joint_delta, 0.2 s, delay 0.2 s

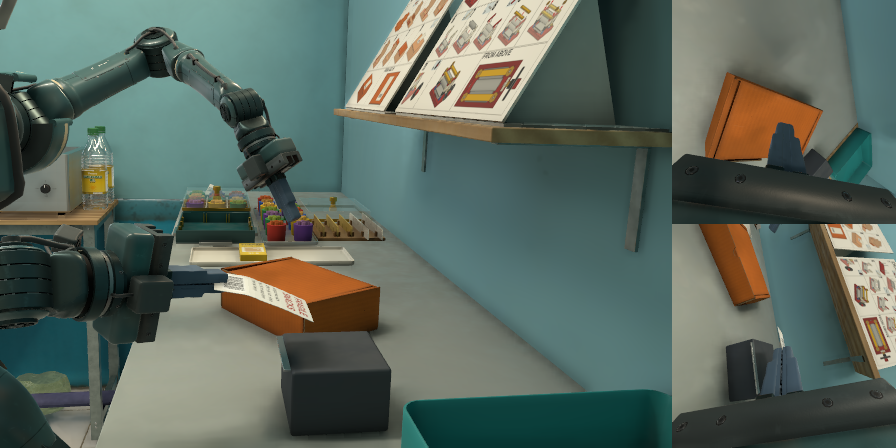R joints 8 73 -17 115 -46 18 -149, 496 -246 161, 69 71 -15, 18 4 98, 0. L joints 129 40 -134 105 99 -39 -68, 548 168 164, 47 -26 -85, 67 -52 53, 0. Torso joints 323. Base. Camera 634 -924 361, -1 98 -19, 100 2 4

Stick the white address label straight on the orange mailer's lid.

R613455402489406520578499 L499500500499501500498500 B500500500
